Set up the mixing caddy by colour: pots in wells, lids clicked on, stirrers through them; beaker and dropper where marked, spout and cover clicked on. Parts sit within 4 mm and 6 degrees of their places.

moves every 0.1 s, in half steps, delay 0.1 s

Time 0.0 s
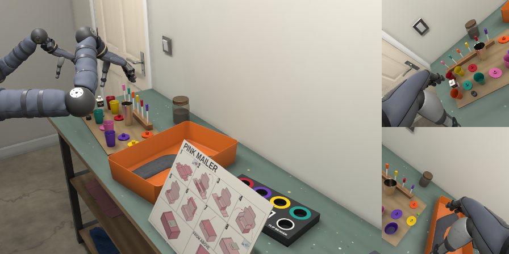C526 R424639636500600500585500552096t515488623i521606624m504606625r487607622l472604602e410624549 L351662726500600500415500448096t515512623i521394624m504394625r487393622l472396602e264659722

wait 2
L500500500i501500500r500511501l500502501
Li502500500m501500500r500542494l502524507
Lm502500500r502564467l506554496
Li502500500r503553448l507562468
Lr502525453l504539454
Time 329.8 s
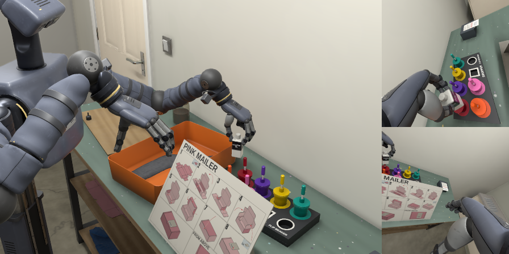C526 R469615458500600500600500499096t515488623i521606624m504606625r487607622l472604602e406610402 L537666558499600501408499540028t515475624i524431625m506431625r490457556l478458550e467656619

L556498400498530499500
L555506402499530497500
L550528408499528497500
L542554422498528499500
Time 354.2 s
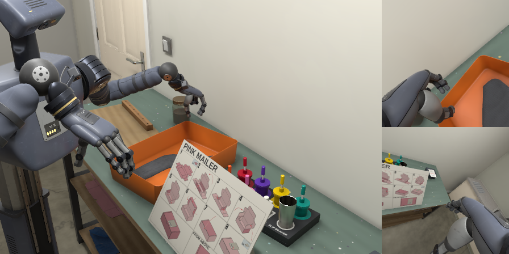C526 R450615440500600500597500478096t515488623i521606624m504606625r487607622l472604602e376610398 L497678646500600500413500450035t515479625i524428625m507428625r490460566l478461560e403657647

L422500575502472501500e434508476
L422500575500472500500e445522466
L421500573500474500500e455530459
L420502570499474502500
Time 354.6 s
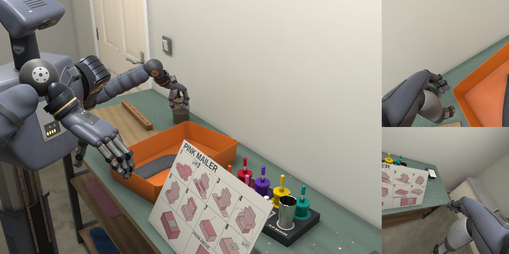C526 R450615439500600500597500478096t515488623i521606624m504606625r487607622l472604602e376610398 L480678662500600500425500434035t515479625i524428625m507428625r490460566l478461560e389660641

L416502569499474502500
L414500568502474501500
L413498565502474501500
L413500565500474500500e477518466
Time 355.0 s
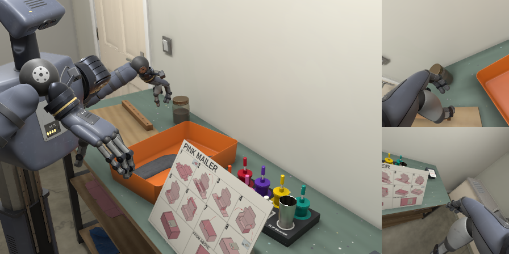C526 R450615440500600500597500478096t515488623i521606624m504606625r487607622l472604602e376610398 L462678677500600500440500420035t515479625i524428625m507428625r490460566l478461560e378663634

L412502563500474500500e482522466
L411502560500474500500e474506474
L409498559502476501500e484508476
L408500557502476501500e495516476
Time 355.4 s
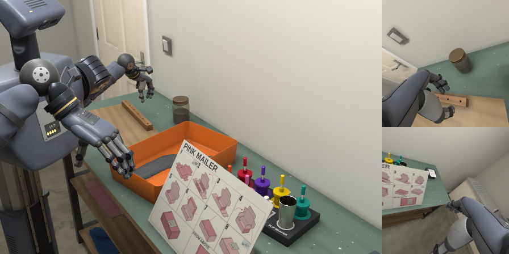C526 R450615439500600500597500478096t515488623i521606624m504606625r487607622l472604602e376610398 L442678691500600500456500410035t515479625i524428625m507428625r490460566l478461560e373665628

L405504553500476500500e488506482
L405504553499476502500e484498487
L404504552501476503500e498508488
L404508550502476501500e500510489
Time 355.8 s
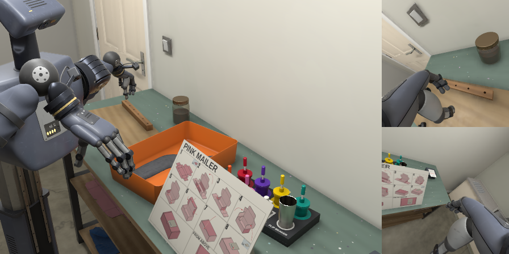C526 R450615439500600500597500478096t515488623i521606624m504606625r487607622l472604602e376610398 L421679702500600500473500404035t515479625i524428625m507428625r490460566l478461560e370666623

L404512546500476500500
L402512545500476500500e499502497
L403516543502478501500e507508499
L406522542502478501500
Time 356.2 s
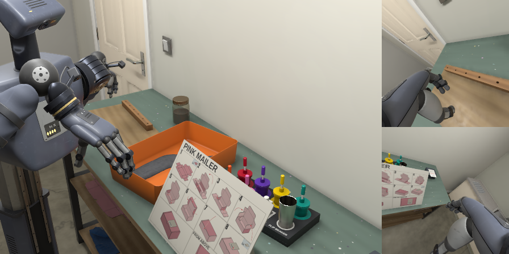C526 R450615439500600500597500478096t515488623i521606624m504606625r487607622l472604602e376610398 L400681713501600500491500400035t515479625i524428625m507428625r490460566l478461560e370668622

L405528540501478503500
L404534537500480500500
L410544533500480500500
L420552529502480501500
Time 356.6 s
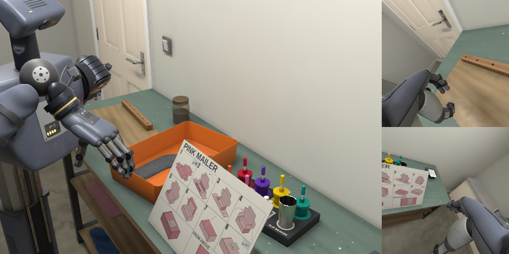C526 R450615440500600500597500478096t515488623i521606624m504606625r487607622l472604602e376610398 L379688721501600499506499400035t515479625i524428625m507428625r490460566l478461560e368666622

L440560522502484501500
L459560515502488501500
L480552507501490503500
L492538503501492503500
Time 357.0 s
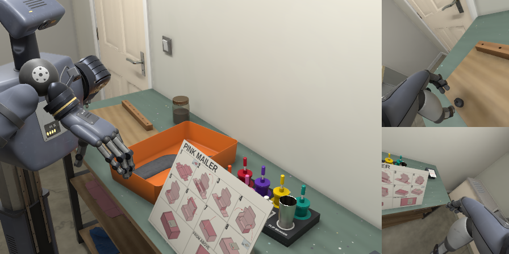C526 R450615440500600500597500478096t515488623i521606624m504606625r487607622l472604602e376610398 L367701725500600500518500402035t515479625i524428625m507428625r490460566l478461560e369666623

L499518502
L502504501500500500500
L503500499
hold
L500504500
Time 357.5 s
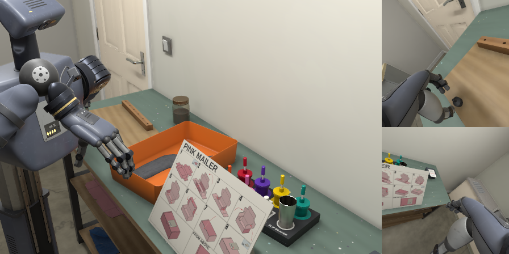C526 R450615439500600500597500478096t515488623i521606624m504606625r487607622l472604602e376610398 L367704725500600500520500402035t515479625i524428625m507428625r490460566l478461560e370667622

L500520500e512508498
L500536500
L500544500
L500544500t500494500i500504501m500505500
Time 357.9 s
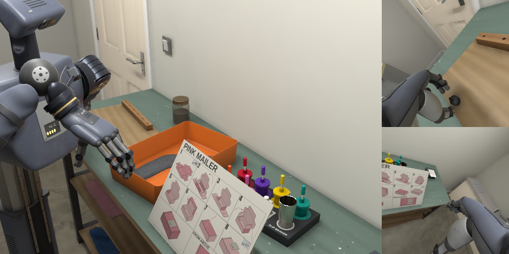C526 R450615439500600500597500478096t515488623i521606624m504606625r487607622l472604602e376610398 L366710725500600500520500402035t515479625i524428625m507428625r490460566l478461560e372669622

L500536500
L500522500t500494500i500504500m500505500
L500510500t500495500i500507500m500505500
Lt500495500i500507500m500505500
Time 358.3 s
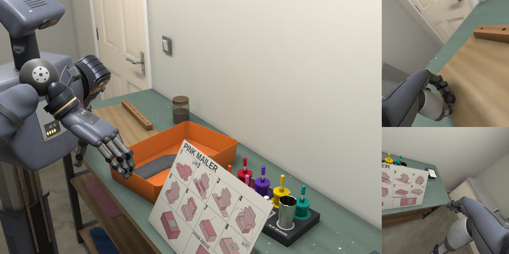C526 R450615440500600500597500478096t515488623i521606624m504606625r487607622l472604602e376610398 L366717725500600500520500402025t515473625i524432626m507433625r490460566l478461560e373670622

Lt500495500m500505500
Lt500499499i500502499m500501499
Lt501493498i499504499m500502499r500500499l501500499
Lt502487496i499506498m499505498r500500497l501500497
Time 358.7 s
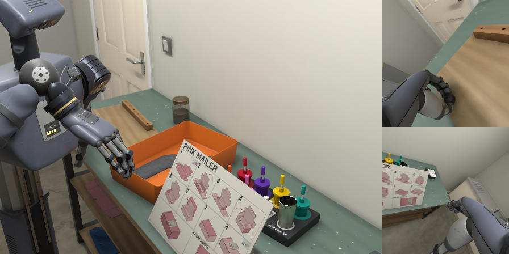C526 R450615439500600500597500478096t515488623i521606624m504606625r487607622l472604602e376610398 L366717725500600500520500402021t514472625i524436626m507436625r490460566l478461560e373670622

Lt502484496i499508498m499506498
Lt502485496r500500497
Lt502485496i498509497m500506497r500500497l501500497
hold
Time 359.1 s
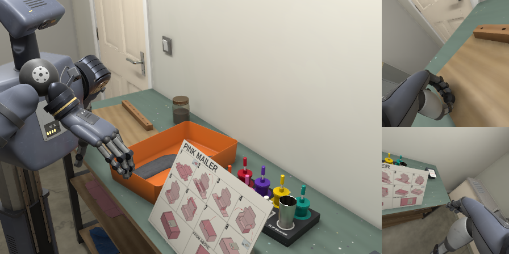C526 R450615439500600500597500478096t515488623i521606624m504606625r487607622l472604602e376610398 L366717725500600500520500402018t515470624i525436626m506437625r490460563l479461557e373670622

L500494500r500500497
L502472501500502500500m500506498r500500497l500500498
L507446499500506500500
L520422498500512500500
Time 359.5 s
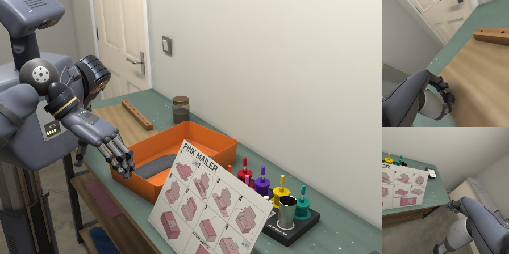C526 R450615440500600500597500478096t515488623i521606624m504606625r487607622l472604602e376610398 L367713726500600500519500402018t515470624i524437626m506437625r491460559l479461554e373670622

L537410494500516500500t501485496r500499498l500499499
L558412492500518500500
L575424488498518499500e503494512
L589438486498520499500r499499499l500499499
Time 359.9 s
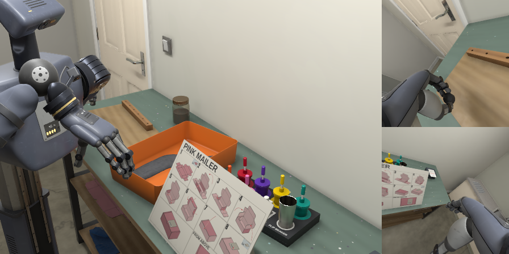C526 R450615439500600500597500478096t515488623i521606624m504606625r487607622l472604602e376610398 L377694724499600501507501400018t514470624i524437626m506437625r491459557l479460552e369666623

L596448484500520500500
L599458482500520500500
L601466478498522499500r500499499l500499499
L604472475499522497500
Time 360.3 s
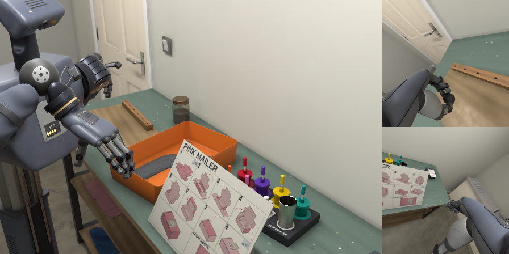C526 R450615440500600500597500478096t515488623i521606624m504606625r487607622l472604602e376610398 L398683720499600500492500400018t514470624i524437626m506437625r490459557l478459552e372666626

L605478473499522497500
L606482471500522500500
L605486469500522500500
L604490466500522500500
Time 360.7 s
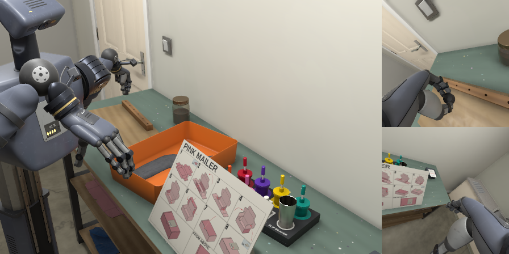C526 R450615440500600500597500478096t515488623i521606624m504606625r487607622l472604602e376610398 L421679714500600501475500403018t514470624i524437626m506437625r490458556l478458551e377667629

L603494463498522499500
L602496461498524499500
L601496456500524500500
L600498454501524498500
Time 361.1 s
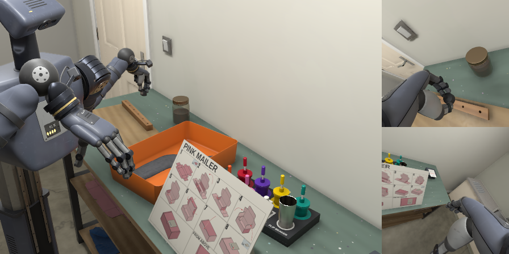C526 R450615440500600500597500478096t515488623i521606624m504606625r487607622l472604602e376610398 L443677706499600500459500409018t514470624i524437626m506437625r490458556l478458551e385668633

L597500450499524497500
L596500448498524499500
L595500445500524500500
L594500442500524500500
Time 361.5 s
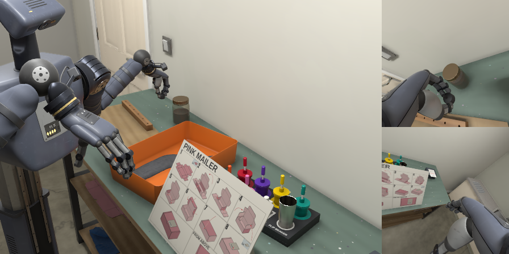C526 R450615439500600500597500478096t515488623i521606624m504606625r487607622l472604602e376610398 L465677695500600500443500418018t514470624i524437626m506437625r490458556l478458551e393669635

L591500439500526500500
L588500436498526499500t503485496r500499500
L586498432499524497500
L585498430501524498500
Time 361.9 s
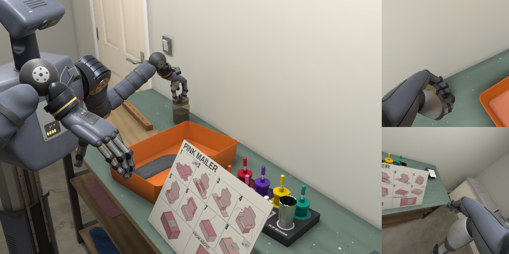C526 R450615440500600500597500478096t515488623i521606624m504606625r487607622l472604602e376610398 L485677681500600500428500430018t514470624i524437626m506437625r490458556l478458551e403669638

L582500426500526500500
L578500425500526500500
L575500421498524499500
L572500418498524499500
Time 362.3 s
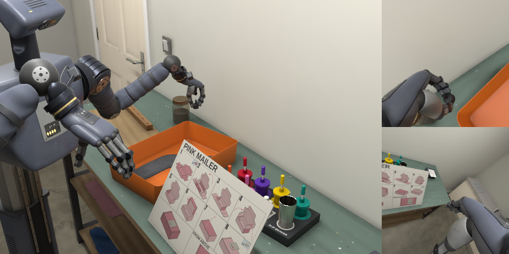C526 R450615440500600500597500478096t515488623i521606624m504606625r487607622l472604602e376610398 L503677665500600501416500445018t515470624i524437626m506437625r490457556l478458551e413669639

L571498415498526499500
L567498414499526497500
L564500412501524498500e546486504
L561500409500524500500e549482503
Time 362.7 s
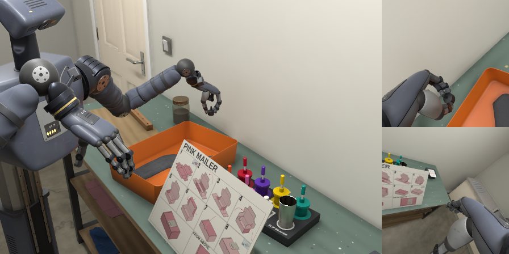C526 R450615440500600500597500478096t515488623i521606624m504606625r487607622l472604602e376610398 L518677646500600500408500462018t515470624i524437626m506437625r490457556l478458551e424667640

L558500405498524499500e552482501
L554500404498524499500e554484497
L551498402498524499500
L547498400498524499500
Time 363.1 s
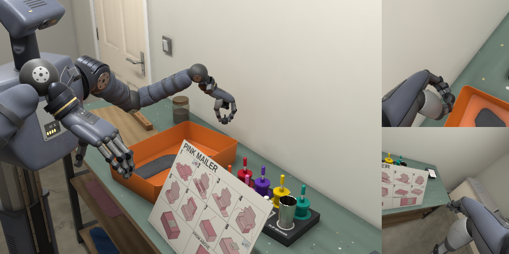C526 R450615440500600500597500478096t515488623i521606624m504606625r487607622l472604602e376610398 L531678626500600500402500479018t515470624i524437626m506437625r490457556l478458551e435663641

L543500399498524499500
L541500398499524497500
L540498397501524498500
L537498394500524500500
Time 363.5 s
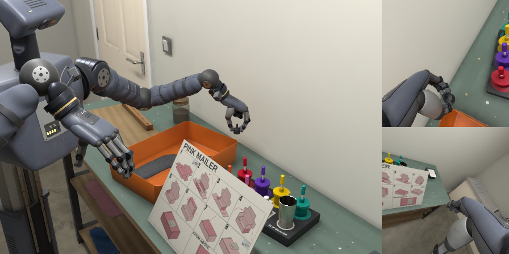C526 R450615440500600500597500478096t515488623i521606624m504606625r487607622l472604602e376610398 L540678604500600500400500497018t515470624i524437626m506437625r490457556l478458551e448659638

L533498392498522499500
L529500393498522499500
L527500392498522499500
L525500391498522499500
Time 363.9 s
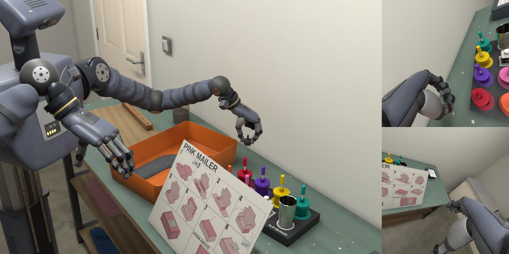C526 R450615440500600500597500478096t515488623i521606624m504606625r487607622l472604602e376610398 L548677580499600501401499514018t515470624i524437626m506437625r490457556l478458551e461658628

L523500390498522499500
L520500391498520499500
L516500392498520499500
L514502391498520499500
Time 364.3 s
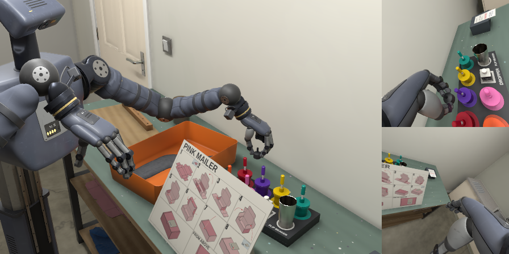C526 R450615439500600500597500478096t515488623i521606624m504606625r487607622l472604602e376610398 L553678557499600500405499530018t515470624i524437626m506437625r490457556l478458551e472660613

L513508393501518498500
L511516394501518498500
L508526401498516499500
L503542432498512499500
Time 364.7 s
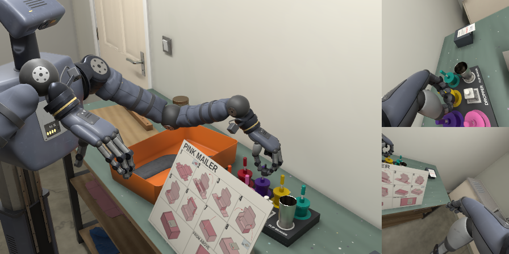C526 R450615439500600500597500478096t515488623i521606624m504606625r487607622l472604602e376610398 L555680533500600501410500543018t515470624i524437626m506437625r490457556l478458551e479660596

L502554464498508499500
L501552487
L501540498
L499522502
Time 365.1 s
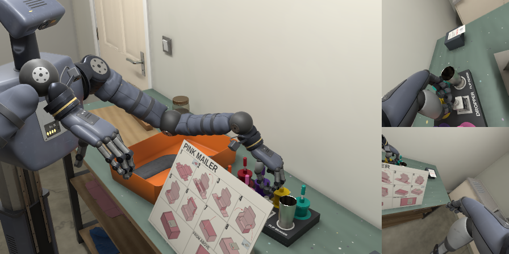C526 R450615439500600500597500478096t515488623i521606624m504606625r487607622l472604602e376610398 L556691525500600500412500548018t515470624i524437626m506437625r490457556l478458551e478663589

Lt501485495m500505498
hold
hold
L500504504497500501500t502482495i498510497m500507498
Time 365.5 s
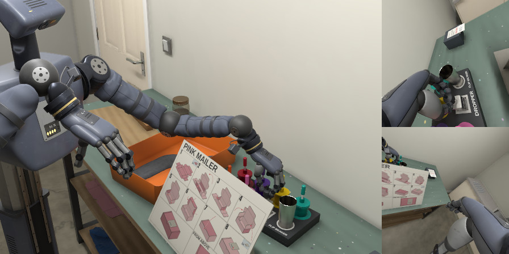C526 R450615439500600500597500478096t515488623i521606624m504606625r487607622l472604602e376610398 L556692525500600500412500547018t514470624i524437626m506437625r490457556l478458551e477664589

L501508507493500501500t504472490i498515495m500512495l500500501
L500514504495500502500t505468487i497517494m499514494
L499516502497500501500i497518493m499515493
L498518499i497519493
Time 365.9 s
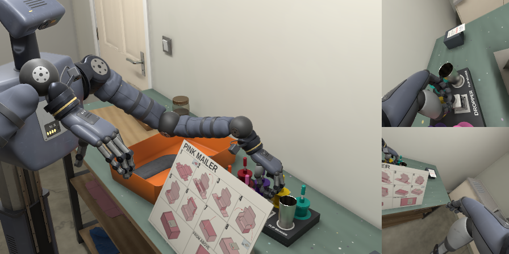C526 R450615440500600500597500478096t515488623i521606624m504606625r487607622l472604602e376610398 L556695526499600496412501547017t514469624i524437626m506437625r490457556l478458551e476665590

L500516500l501500499
L500514500
L500514500t504473490i497516495m500513495
L500514500i496516494
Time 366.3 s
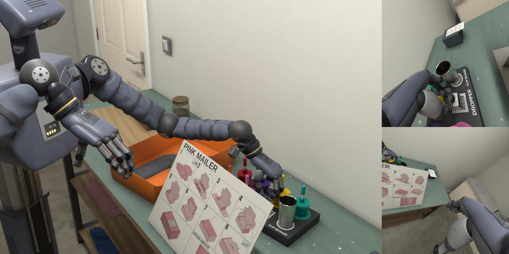C526 R450615439500600500597500478096t515488623i521606624m504606625r487607622l472604602e376610398 L556698526499600496412501547016t514469624i525438626m506437625r490457556l478458551e475666590

L499520502t505471488m500513494
L500526500t505468486i496518493m500515493
L500530500
L500536500t506468486m500514494
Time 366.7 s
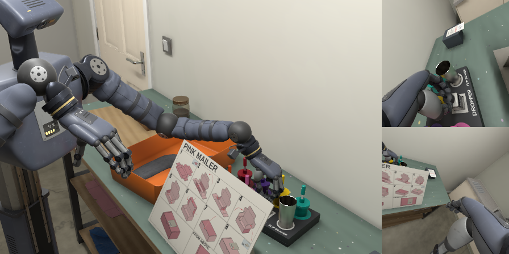C526 R449615440501600500597499478096t515488623i521606624m504606625r487607622l472604602e376610398 L556698526500600495412502547017t513470624i524438626m506438625r490457556l479458551e475666590

L499538502
L499538502
hold
hold
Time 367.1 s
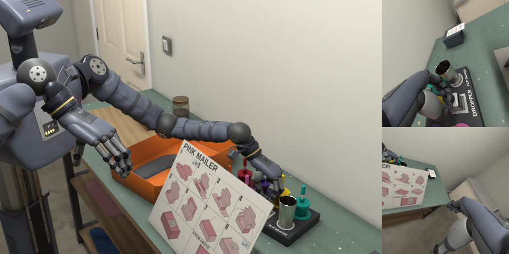C526 R449615440501600500597499478096t515488623i521606624m504606625r487607622l472604602e376610398 L556699526501600495412503547017t513470624i524438625m507438624r490457556l479458551e475667590

hold
L497542501
L497546501
L497546501
L497542501
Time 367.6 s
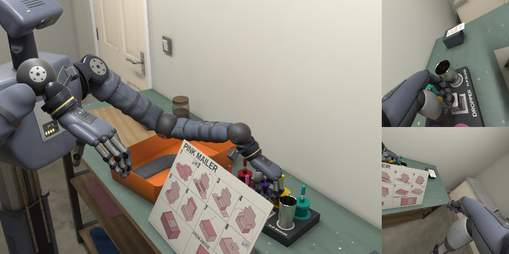C526 R449615440501600500597499478096t515488623i521606624m504606625r487607622l472604602e376610398 L556699526501600495412504547016t513470624i524438625m507439624r490457556l479458551e475667590

L497528501
L497512501
L499502502
L497496501
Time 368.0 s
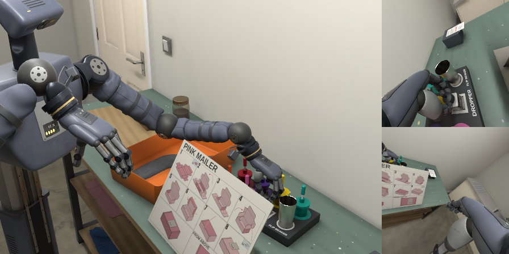C526 R449615440500600500597500478096t515488623i521606624m504606625r487607622l472604602e376610398 L556699526500600495412502547016t513470624i524438625m507439624r490457556l479458551e475667590

L497496501
Lt505471489i497515495m498512495
Lt504477492i498512496m498509496
Lm499509496
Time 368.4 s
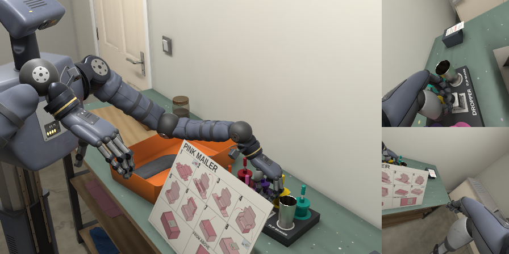C526 R450615439500600500597500478096t515488623i521606624m504606625r487607622l472604602e376610398 L556699526499600496412501547017t513470624i524438625m507439624r490457556l479458551e475666590

Lt503477492i498513495
hold
hold
L499500497
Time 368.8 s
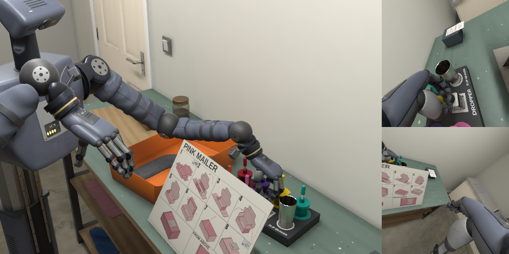C526 R450615439500600500597500478096t515488623i521606624m504606625r487607622l472604602e376610398 L556699526499600496412501547017t513470624i525438625m506439624r490457556l479458551e475666590

hold
L500500500
hold
hold
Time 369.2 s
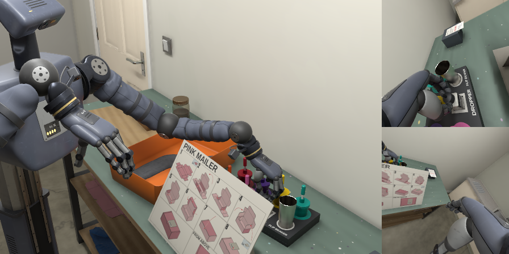C526 R450615439500600500597500478096t515488623i521606624m504606625r487607622l472604602e376610398 L556699526499600496412501547017t513470624i525438625m506439624r490457556l479458551e475666590

hold
L500496500t502488497i498507498m500505498
L500494500t500501500i500501500m500501500
L500494500t500501500i500498500m500499500
Lt500502500i500497500m500497500
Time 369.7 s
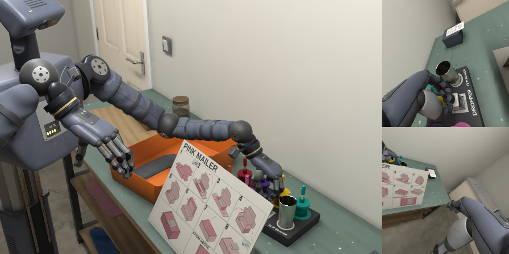C526 R450615439500600500597500478096t515488623i521606624m504606625r487607622l472604602e376610398 L556698526499600496412501547019t513472624i525437626m506438625r490457556l479458551e475666590

L500496500t500502500i500496500m500496500
L500496500t500503500i500496500m500496500
L498490499m500497500r500500501l500500501
L496486498t501502500m500498500r500502504l501502502
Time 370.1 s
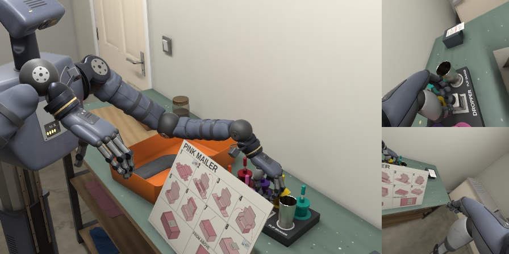C526 R450615439500600500597500478096t515488623i521606624m504606625r487607622l472604602e376610398 L556697526499600496412501547026t513474624i525433626m506434625r490457556l479458551e476666590

L496484498t502500500i499499500m500498500r500501503l500502505
L496486498t502500500r500502507l500501503
Ll500501506
hold
